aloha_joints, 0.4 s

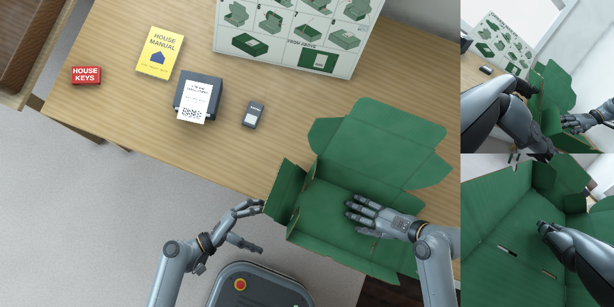R joints 15 27 -26 92 58 -73 -58, 510 -145 754, 1 -6 -100, 14 99 -6, 30, tips 58 103 74, 33 143 96, 6 156 98, -22 145 96. L joints -32 16 3 106 124 -48 -36, 382 167 831, 27 -95 -13, -94 -24 -23, 96, tips 17 13 122, 29 -105 124, 6 -107 125, -18 -107 121. Torso joints 688. Base. Camera 378 253 1888, 15 6 -99, 37 -93 0
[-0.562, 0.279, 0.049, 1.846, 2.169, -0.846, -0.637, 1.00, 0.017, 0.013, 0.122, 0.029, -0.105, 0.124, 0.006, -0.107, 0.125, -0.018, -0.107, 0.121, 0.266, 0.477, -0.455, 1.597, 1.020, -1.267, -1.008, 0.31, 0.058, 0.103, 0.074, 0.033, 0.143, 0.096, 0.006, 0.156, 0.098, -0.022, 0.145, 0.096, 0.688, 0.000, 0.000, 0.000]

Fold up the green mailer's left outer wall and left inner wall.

[-0.643, 0.417, -0.004, 2.050, 2.069, -0.820, -0.646, 1.00, 0.017, 0.013, 0.122, 0.029, -0.107, 0.123, 0.006, -0.108, 0.124, -0.018, -0.107, 0.121, 0.295, 0.467, -0.502, 1.562, 0.959, -1.286, -0.958, 0.16, 0.058, 0.103, 0.074, 0.033, 0.142, 0.097, 0.005, 0.142, 0.112, -0.022, 0.144, 0.097, 0.686, 0.000, 0.000, 0.001]
